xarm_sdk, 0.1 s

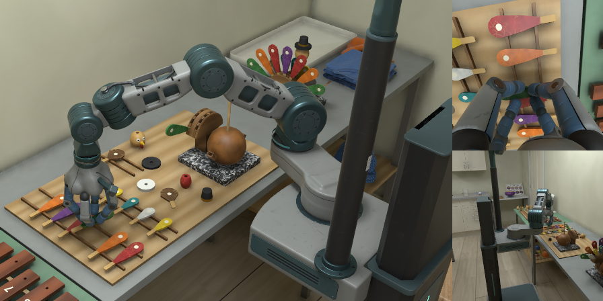R 484 367 70, 0 0 -100, 80 61 0, 19, tips 0 -20 159, 14 0 157, 0 18 159, -30 0 160. Base. Camera -515 1151 1114, 51 -66 -56, -76 -64 6
arm.set_servo_cartesian([484.1, 366.7, 69.6, 179.9, -0.1, 127.3])
arm.set_gripper_position(99)
arm.move_thumb(0.0, -19.5, 159.0)
arm.move_index(14.0, 0.0, 156.5)
arm.move_middle(0.0, 18.1, 158.6)
arm.move_ring(-30.3, 0.0, 160.2)
base.move(0.0, 0.0, 0.0)

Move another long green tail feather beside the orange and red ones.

arm.set_servo_cartesian([476.8, 372.9, 42.3, 179.7, -0.5, 133.2])
arm.set_gripper_position(22)
arm.move_thumb(0.0, -13.2, 156.2)
arm.move_index(11.0, 1.0, 154.9)
arm.move_middle(0.0, 12.4, 155.8)
arm.move_ring(-21.8, 0.0, 157.2)
